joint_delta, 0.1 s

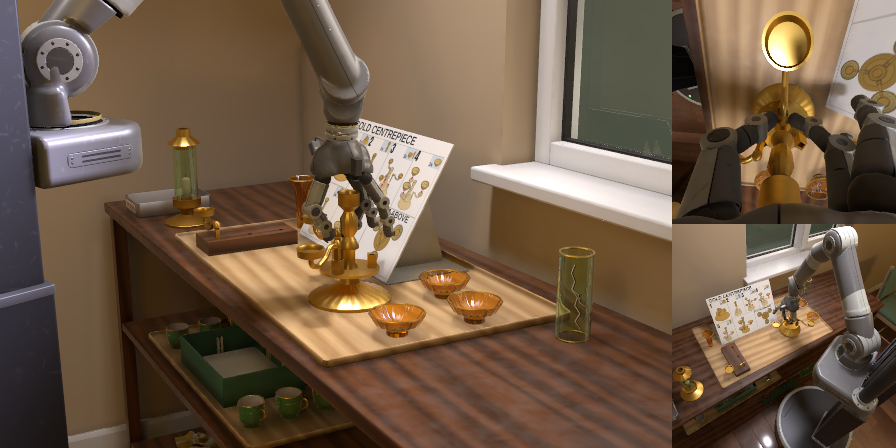R joints 25 40 0 114 2 33 -27, 504 -188 911, 1 8 -100, 96 -27 -1, 14, tips 0 -21 175, 30 96 176, 0 16 177, -30 94 176. Torso joints 865. Base. Camera -715 -1387 1374, 69 68 -26, 70 -71 -1

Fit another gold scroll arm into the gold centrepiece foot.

R500500501501499498498506t500496500i500505497m500505500r500506497 B500500500
